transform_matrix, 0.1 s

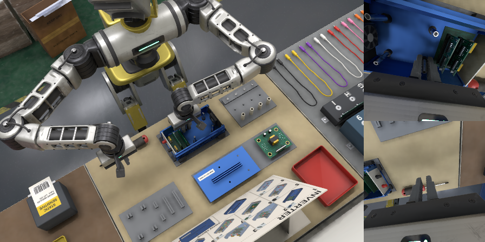R 368 -250 120, 0 0 -100, 5 -100 0, 11. L 316 9 23, -1 0 -100, 5 -100 0, 13. Base. Camera 835 -209 1155, -43 17 -89, 48 87 -7
right matrix: 0.999 0.048 0.001 0.368 0.048 -0.999 0.002 -0.250 0.001 -0.002 -1.000 0.120; gripper: 0.011
left matrix: 0.999 0.046 -0.008 0.316 0.046 -0.999 -0.001 0.009 -0.008 0.000 -1.000 0.023; gripper: 0.013
base: 0.000 0.000 0.000

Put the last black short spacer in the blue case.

left matrix: 0.999 0.046 -0.009 0.316 0.046 -0.999 -0.001 0.009 -0.009 0.000 -1.000 0.023; gripper: 0.027
